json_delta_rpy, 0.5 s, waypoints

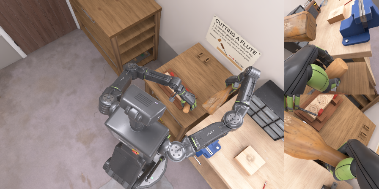R 593 -307 1093, -16 -37 -91, 24 88 -40, 0, tips 15 46 121, 22 48 125, 5 42 122, -12 47 122, -27 46 108. L 388 -132 989, -8 -12 -99, -18 98 -11, 32, tips 16 -22 124, 21 -70 126, 4 -69 125, -13 -64 122, -27 -66 109. Base. Camera -173 -203 2278, 33 26 -91, 59 -81 -2

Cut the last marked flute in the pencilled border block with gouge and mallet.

{"right": {"position": {"x": -1.6, "y": 0.5, "z": 1.6}, "rotation": {"roll": 0.4, "pitch": 1.1, "yaw": 0.0}, "thumb": {"thumb_x": 7.1, "thumb_y": 34.7, "thumb_z": -21.4}, "index": {"index_x": -5.0, "index_y": -34.5, "index_z": -23.7}, "middle": {"middle_x": 0.3, "middle_y": -5.9, "middle_z": -5.0}, "ring": {"ring_x": 0.0, "ring_y": 0.1, "ring_z": -0.6}, "little": {"little_x": 0.3, "little_y": -0.6, "little_z": 0.4}}, "left": {"position": {"x": 15.8, "y": 11.5, "z": 18.3}, "rotation": {"roll": -1.9, "pitch": 6.5, "yaw": 19.9}, "grip": 0.18, "thumb": {"thumb_x": 2.5, "thumb_y": -36.8, "thumb_z": -13.7}, "index": {"index_x": -0.8, "index_y": 22.6, "index_z": -7.1}, "middle": {"middle_x": 0.5, "middle_y": 11.2, "middle_z": -4.0}, "ring": {"ring_x": 0.8, "ring_y": 5.0, "ring_z": -1.5}, "little": {"little_x": -0.1, "little_y": -0.3, "little_z": 0.0}}, "base": {"forward": 0.0, "left": -0.1, "turn_left": 0.0}}
